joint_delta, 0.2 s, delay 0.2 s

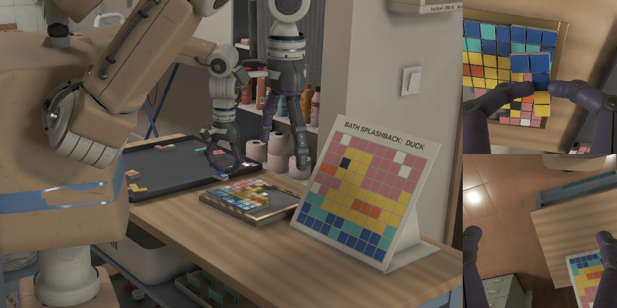R joints 155 30 -126 108 -76 50 67, 335 -268 358, 0 0 -100, 0 100 0, 126, tips 0 -74 146, 0 74 147. L joints 98 38 -115 72 -72 11 67, 461 376 78, 1 0 -100, -53 85 -1, 13, tips 0 16 130, 0 -13 132. Torso joints 523. Base. Camera -92 -1208 688, 32 89 -32, 94 -34 1

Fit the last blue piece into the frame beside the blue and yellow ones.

R502499500498498503497500i500500500 L485360509440523526524487t500495497i500508496 T498 B500500500
